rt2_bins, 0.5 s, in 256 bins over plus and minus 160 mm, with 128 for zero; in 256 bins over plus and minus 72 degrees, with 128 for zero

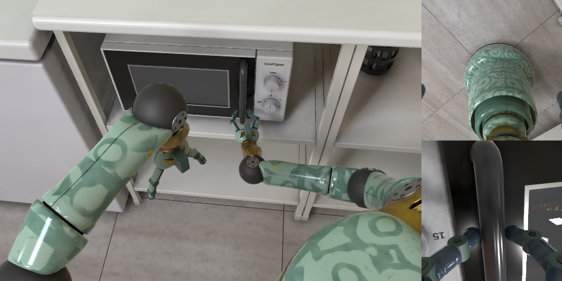R 564 -225 591, 84 -53 -5, 54 84 0, 15, tips 0 -13 97, 0 14 97. L 379 72 855, 0 0 -100, 0 -100 0, 83, tips 0 50 96, 0 -49 97. Camera 75 202 1430, 47 -31 -83, -61 -79 -5

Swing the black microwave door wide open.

0 135 123 128 128 128 128 255 128 152 110 128 98 100 128 128 128 128 128 128 0 128 128 128 128 128 128
